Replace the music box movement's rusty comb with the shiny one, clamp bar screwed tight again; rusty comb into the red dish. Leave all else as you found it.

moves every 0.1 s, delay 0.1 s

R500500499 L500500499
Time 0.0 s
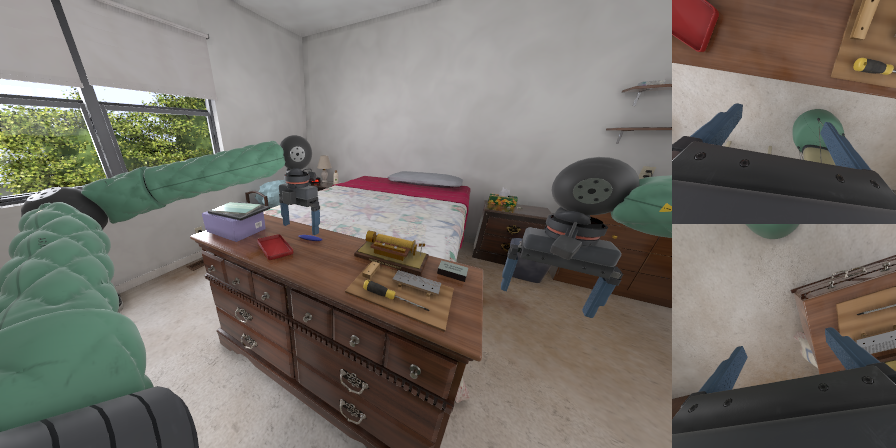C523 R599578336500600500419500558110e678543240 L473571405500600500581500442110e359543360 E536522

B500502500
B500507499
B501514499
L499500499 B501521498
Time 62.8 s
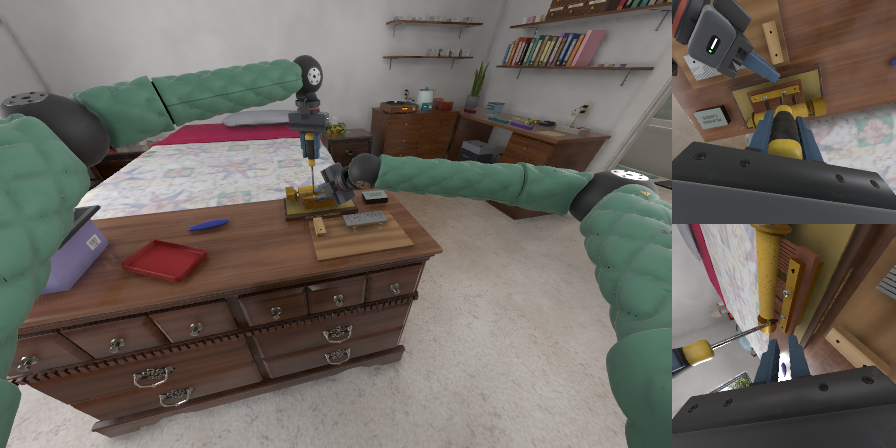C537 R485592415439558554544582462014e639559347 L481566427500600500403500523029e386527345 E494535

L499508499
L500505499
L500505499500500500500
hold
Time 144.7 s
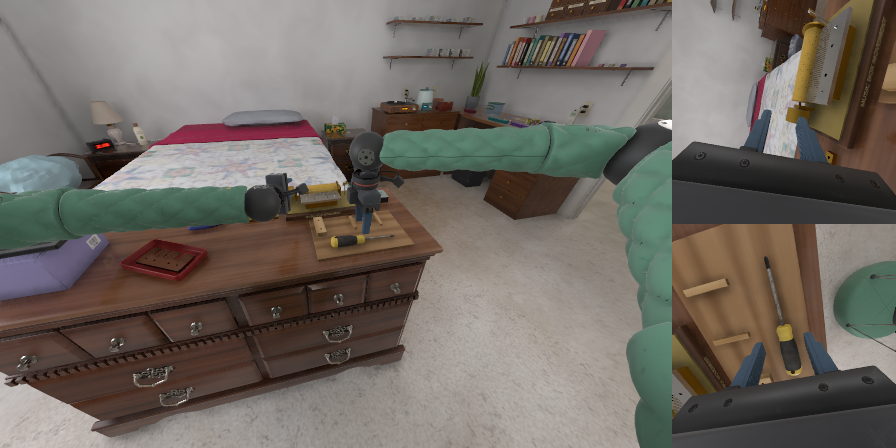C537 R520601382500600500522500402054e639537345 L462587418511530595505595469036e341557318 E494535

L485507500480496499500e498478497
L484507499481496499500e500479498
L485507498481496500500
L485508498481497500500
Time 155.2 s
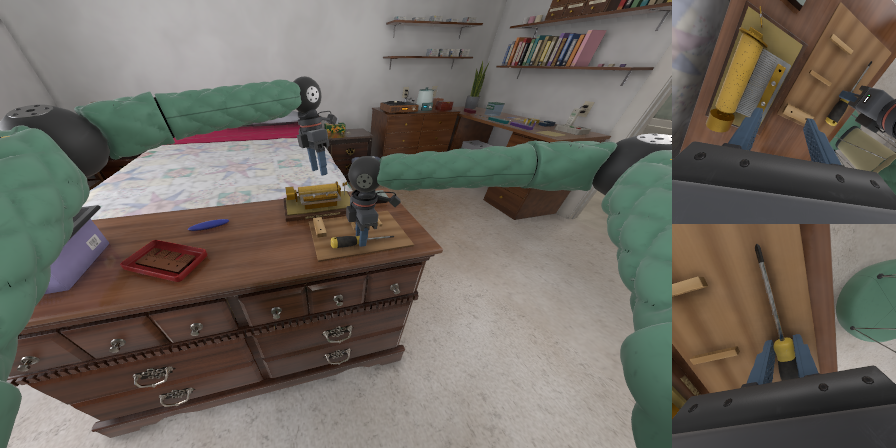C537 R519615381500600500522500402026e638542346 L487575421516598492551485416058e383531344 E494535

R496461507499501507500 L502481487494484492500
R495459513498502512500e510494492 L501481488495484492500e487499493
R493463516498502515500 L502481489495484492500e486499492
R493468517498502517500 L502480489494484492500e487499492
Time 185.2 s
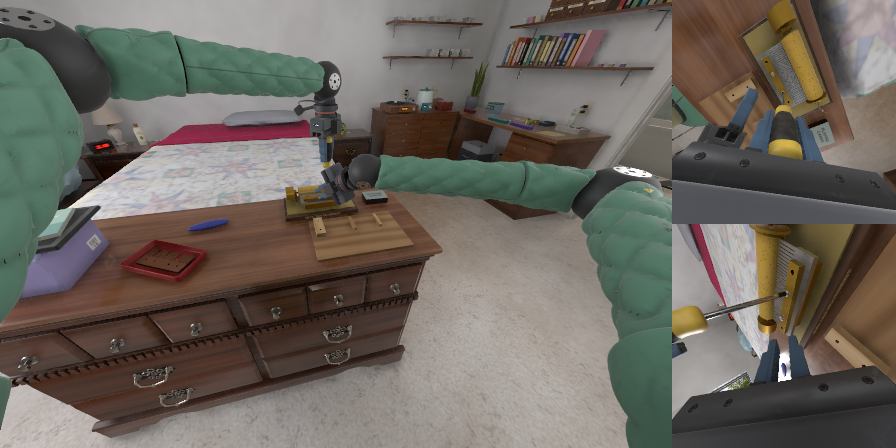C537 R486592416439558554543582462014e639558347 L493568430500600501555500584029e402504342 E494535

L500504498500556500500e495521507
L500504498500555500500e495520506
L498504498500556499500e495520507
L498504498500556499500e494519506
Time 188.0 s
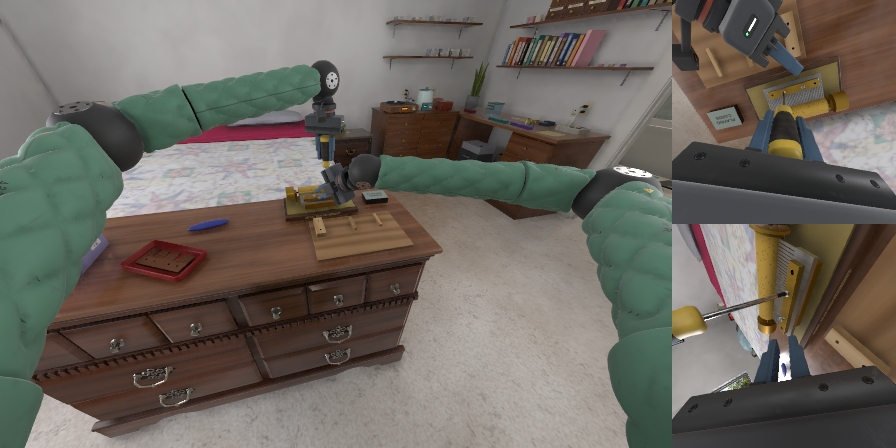C537 R486592415439558554543582462014e639558347 L492568430500600500404500527029e396530349 E494535

L498499499500478500500
L499499498500458500500e501496499
L499500498500448500500e501492498
L499499498500446500500
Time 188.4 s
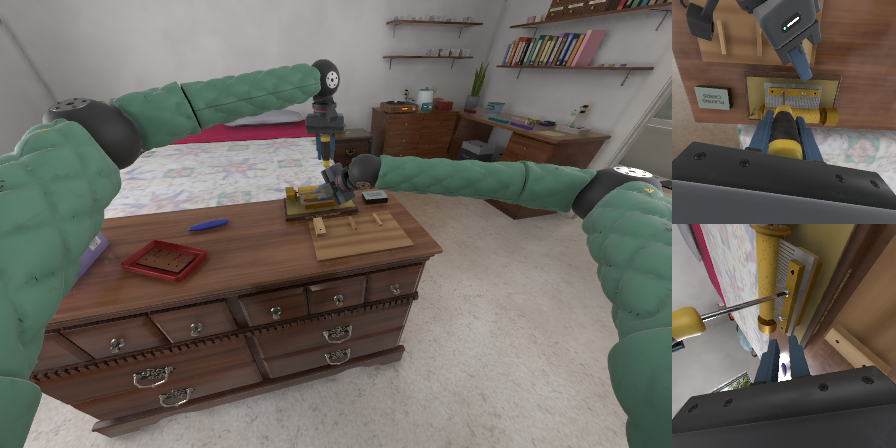C537 R486592415439558554543582462014e639558347 L492568429500600500401500484029e396529349 E494535

L499499498500447500500e502494499
L499500498500447500500
L499499498500446500500e503492499
L500500498500448500500
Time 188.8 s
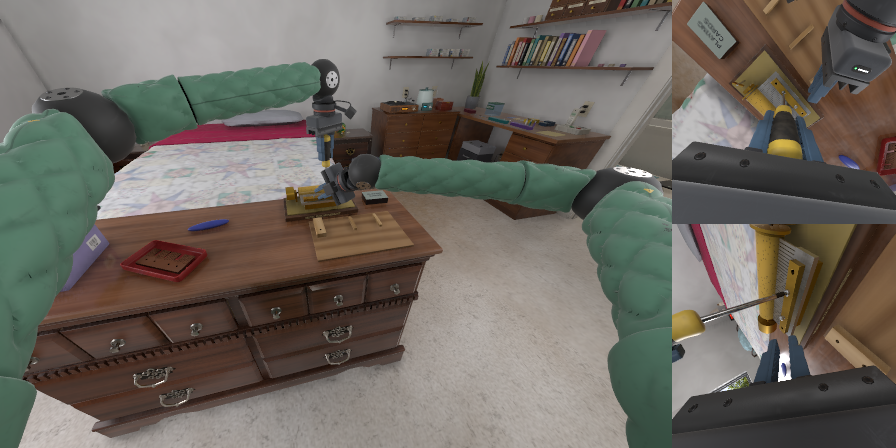C537 R486592415439558554543582462014e639558347 L492568429500600500443500418029e396526348 E494535

L500499498500446500500e503492498
L500500498500447500500
L500499499500447500500e503492498
L500500499500446500500
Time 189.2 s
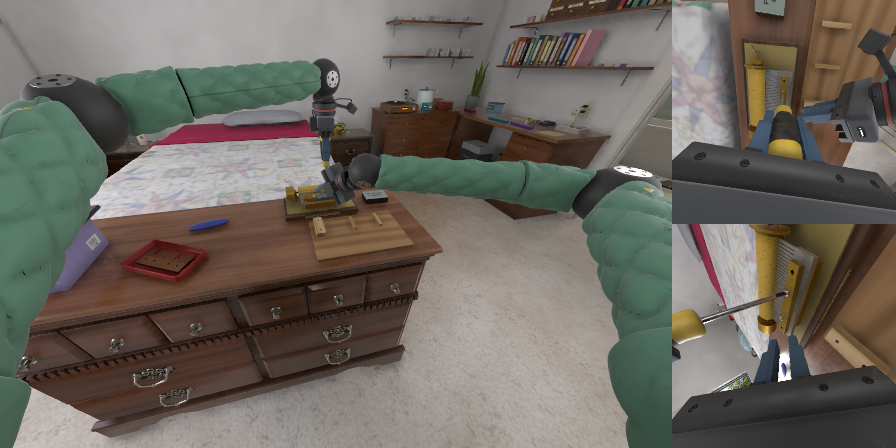C537 R486592415439558554543582462014e639558347 L492567429500600500519500402029e397521347 E494535

L500499499500447500500e505491499
L500500499500446500500
L501499500500447500500e506490498
L500500500500447500500
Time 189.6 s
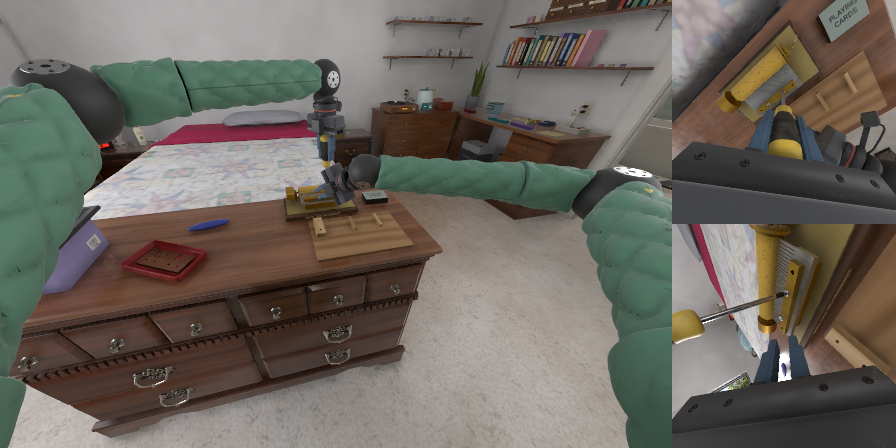C537 R486592415439558554543582462014e639558347 L493567429500600500584500445029e398517346 E494535

L501499500500447500500e506489497
L500499498501446500500
L500499498501446500500e505489497
L498500500500448499500
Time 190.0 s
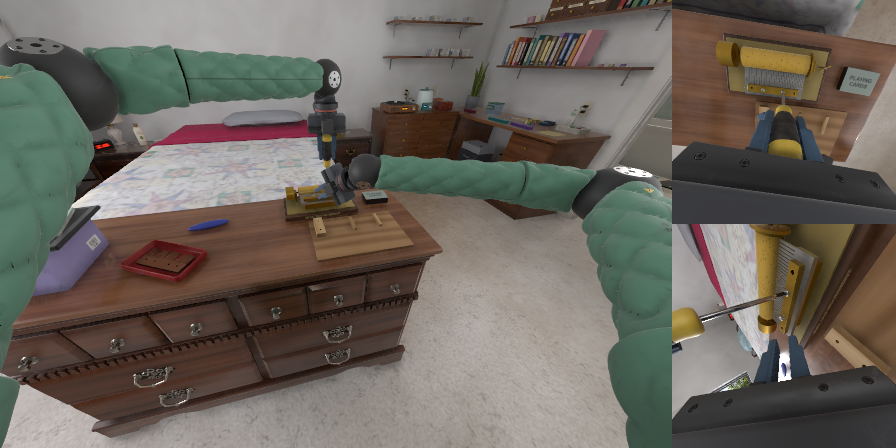C537 R486592415439558554543582462014e639558347 L493567429500600500597500523029e399511344 E494535

L498499500500448499500e507489498
L499500500500446500500
L499499499500446500500e509486497
L499501500500451500500
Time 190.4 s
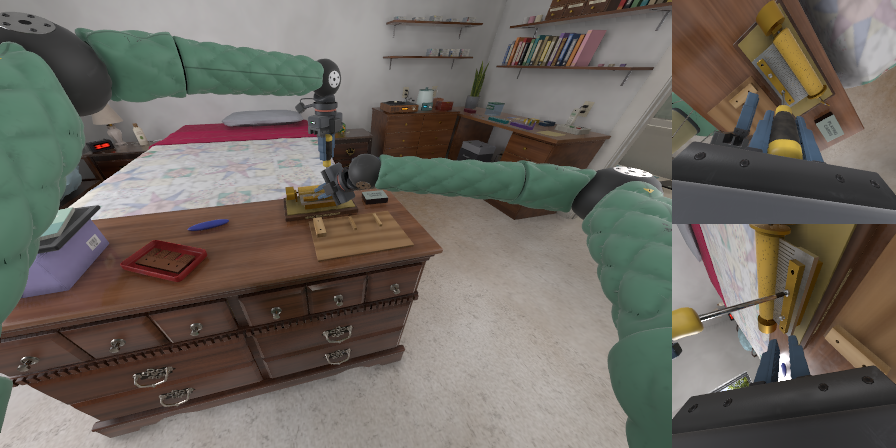C537 R486592415439558554543582462014e639558347 L493567430500600500552500585029e401505342 E494535

L499503500500468500500
L499508499500489500500
hold
L499504499500504500500
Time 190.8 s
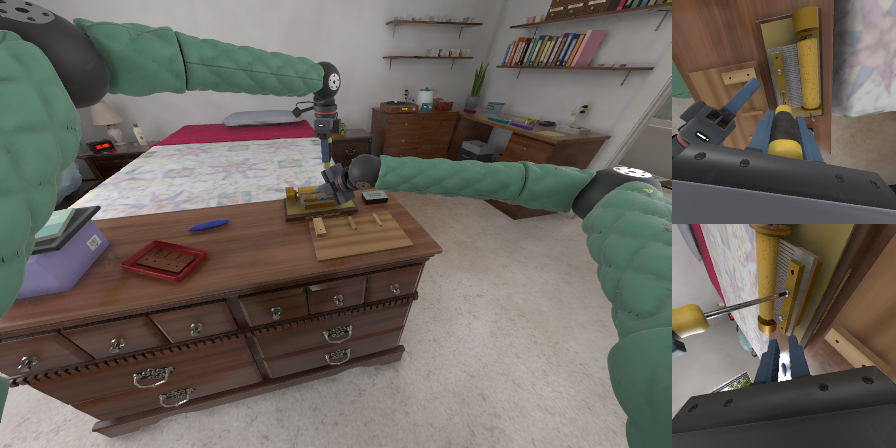C537 R486592415439558554543582462014e639558347 L493569430500600500516500599029e403502342 E494535

L499505499500523500500e500509504
L500505499500543500500e497514505
L499504497501552500500e495518507
L499504497501555500500e495520508
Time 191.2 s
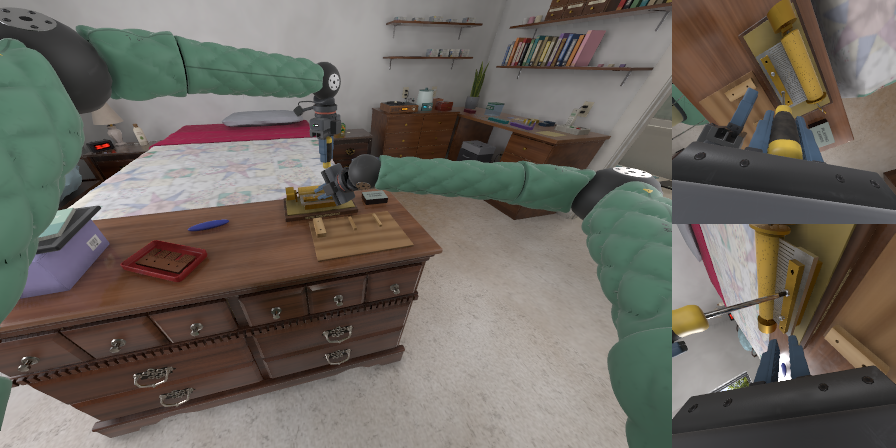C537 R486592416439558554543582462014e639558347 L493569430500600500555500584029e402504342 E494535

L499504498500555500500e495521507
L499504498500555500500e497520508
L499504498500556500500e496520507
L498504499500556499500e496518506
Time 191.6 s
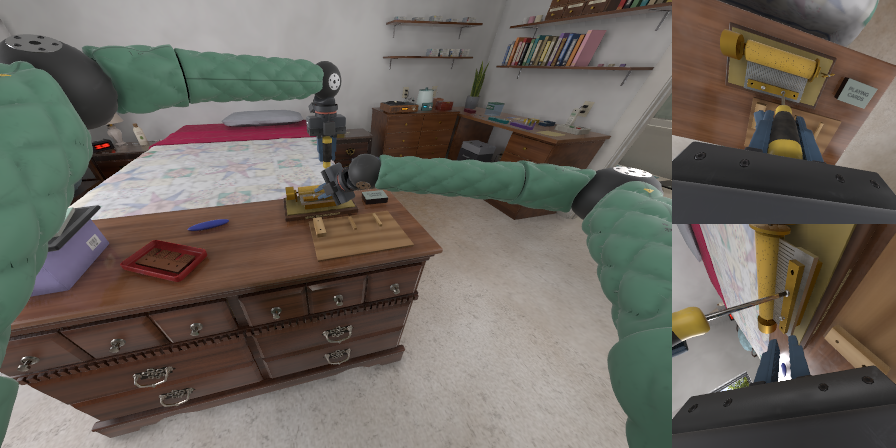C537 R486592415439558554543582462014e639558347 L493569429500600501598500519029e400510344 E494535

L497504499500556499500e496518506
L499504499500555500500e498518506
L499504499500555500500e499518506
L499504499500555500500e499516505
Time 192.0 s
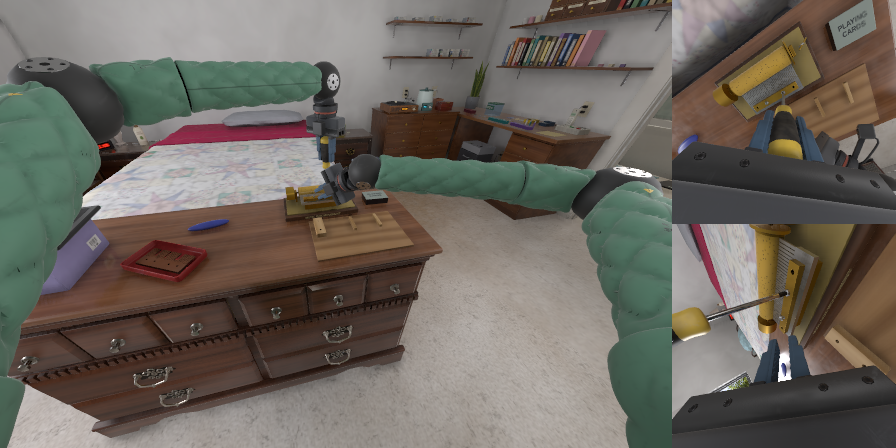C537 R486592415439558554543582462014e639558347 L493569429500600500581500441029e398516346 E494535

L498504499500556499500e498517505
L498504498501555499500e498515505
L499504498501554500500e498515504
L499504500500555500500e501515505
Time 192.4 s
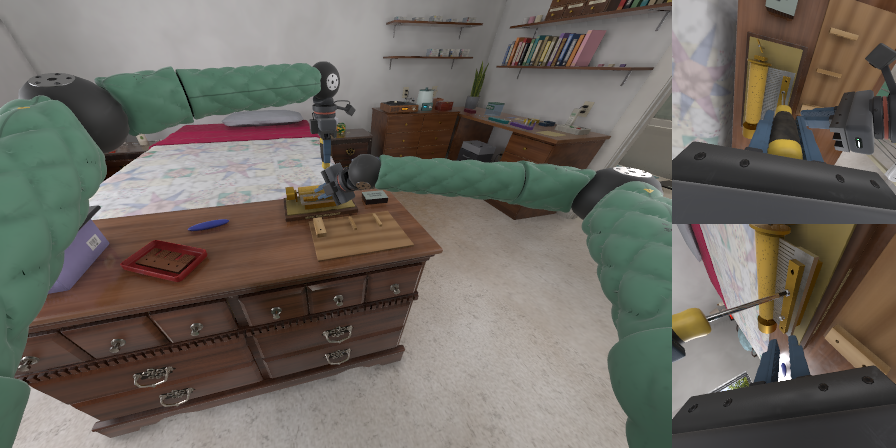C537 R486592415439558554543582462014e639558347 L492569429500600500514500401029e396521347 E494535

L499504500500556500500e501515505
L498504500500555499500e499515504
L498504500500555499500e500513504
L498504500500556499500e500514504
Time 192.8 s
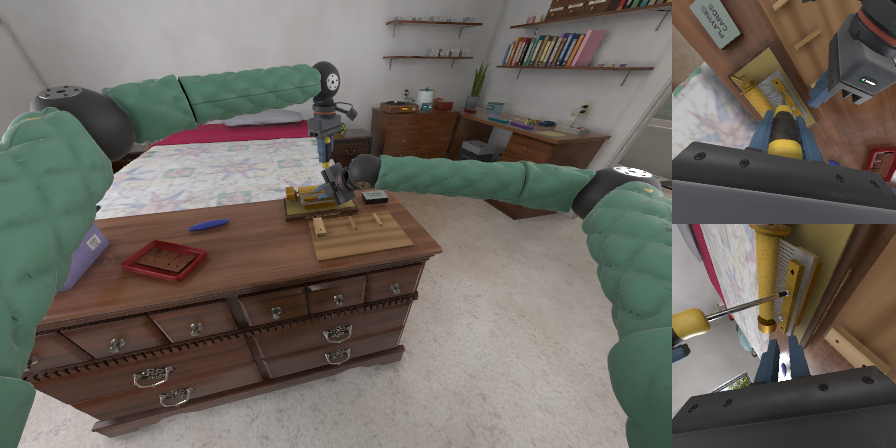C537 R486592415439558554543582462014e639558347 L492569429500600500437500422029e396525348 E494535

L500504500500556500500e501515504
L500504500500555500500e502513504
L499504500500556499500e500512503
L499504499500551499500e500512503
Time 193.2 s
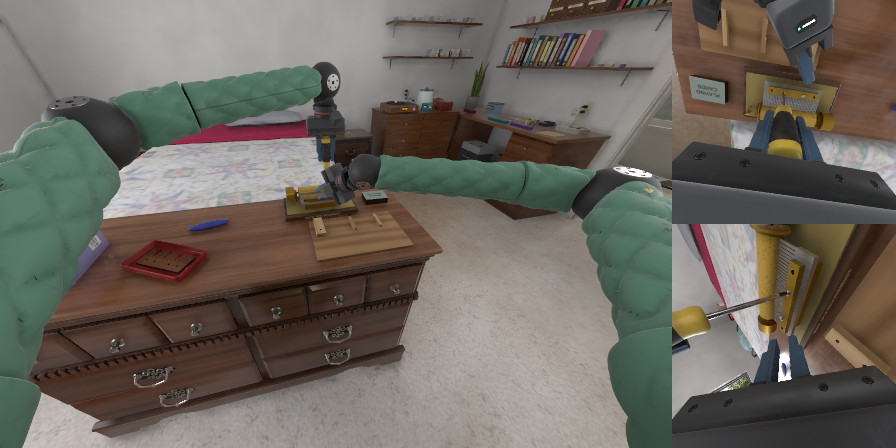C537 R486592415439558554543582462014e639558347 L492569430499600500400499493029e396529349 E494535

L499504499500532499500e501509503
hold
hold
L500504499500501500500
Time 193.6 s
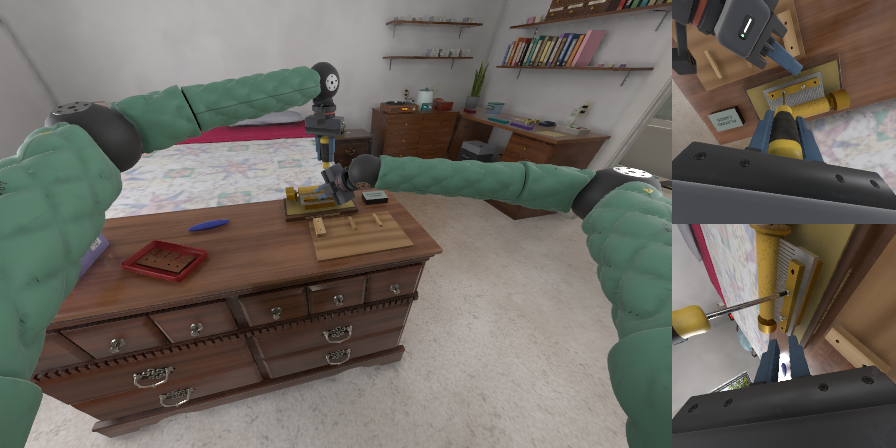C537 R486592415439558554543582462014e639558347 L492569430500600501405500530029e396531350 E494535

L500503499
L498500499500498499500
L499496499500495499500
hold
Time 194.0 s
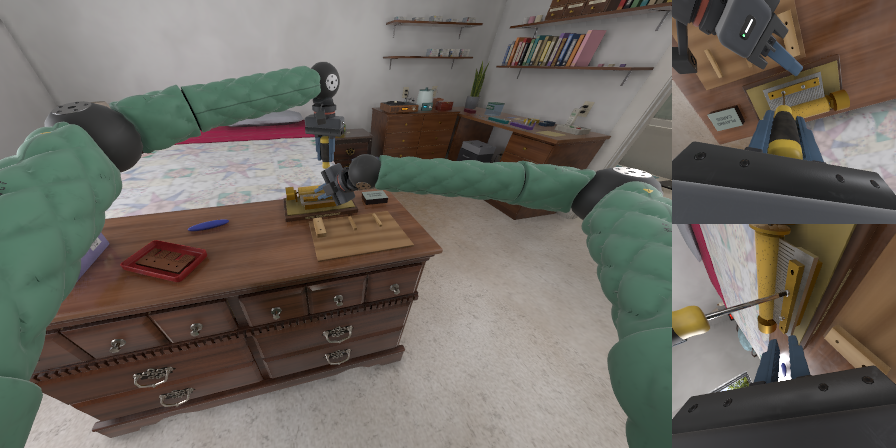C537 R486592415439558554543582462014e639558347 L492569430500600500404500528029e396530349 E494535

L500497499500495500500
L498499498500477500500
L499499498500458500500e501497499
L499499498500449500500e503492499
